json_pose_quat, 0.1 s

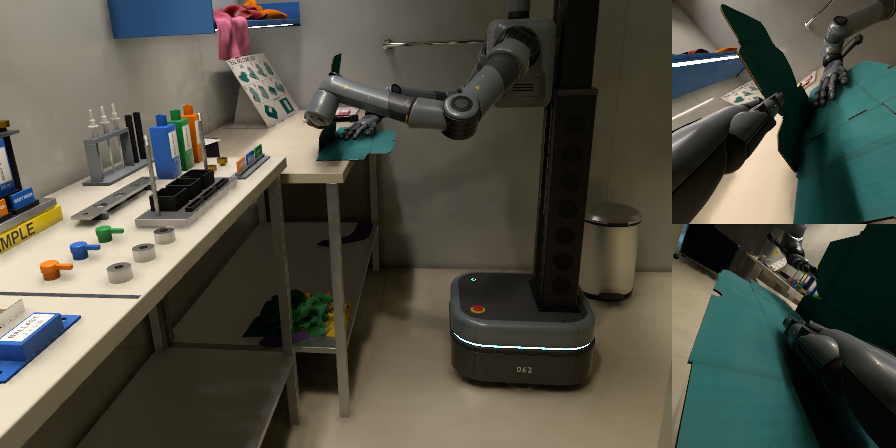R 532 -84 756, 10 36 -93, 41 83 37, 28, tips 58 103 74, 33 142 96, 6 153 102, -22 144 97. L 619 218 848, 14 -44 -89, -26 85 -47, 29, tips 58 -103 74, 33 -144 95, 6 -153 102, -22 -144 97. Base. Camera 285 1885 1187, 17 -93 -33, -99 -16 -5
{"right": {"position": [0.532, -0.084, 0.756], "rotation": [0.008, 0.218, 0.957, 0.191], "gripper": 0.028, "thumb": [0.058, 0.103, 0.074], "index": [0.033, 0.142, 0.096], "middle": [0.006, 0.153, 0.102], "ring": [-0.022, 0.144, 0.097]}, "left": {"position": [0.619, 0.218, 0.848], "rotation": [0.040, -0.145, 0.960, -0.236], "gripper": 0.029, "thumb": [0.058, -0.103, 0.074], "index": [0.033, -0.144, 0.095], "middle": [0.006, -0.153, 0.102], "ring": [-0.022, -0.144, 0.097]}, "base": [0.000, 0.000, 0.000]}

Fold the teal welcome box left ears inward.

{"right": {"position": [0.531, -0.085, 0.748], "rotation": [-0.004, 0.221, 0.959, 0.175], "gripper": 0.025, "thumb": [0.058, 0.104, 0.074], "middle": [0.006, 0.147, 0.108], "ring": [-0.021, 0.138, 0.104]}, "left": {"position": [0.657, 0.218, 0.847], "rotation": [0.047, -0.183, 0.956, -0.225], "gripper": 0.027, "thumb": [0.058, -0.104, 0.074], "index": [0.033, -0.141, 0.098], "middle": [0.006, -0.152, 0.102]}}
